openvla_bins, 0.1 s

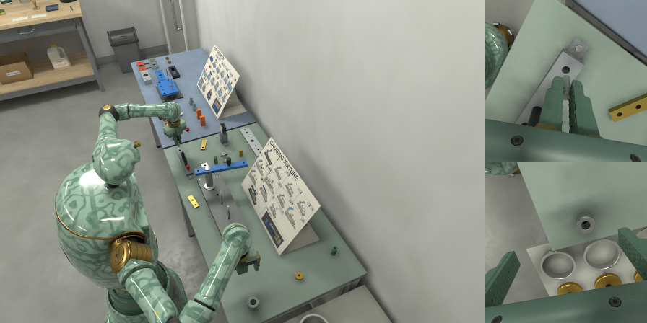R -12 370 1096, 2 71 71, 94 -25 22, 110. L -343 -104 1756, 2 70 71, 72 -50 47, 8. Base. Camera 1252, -2 -70 -71

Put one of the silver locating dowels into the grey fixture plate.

128 128 128 128 128 128 255 131 119 113 128 128 128 0 128 128 128
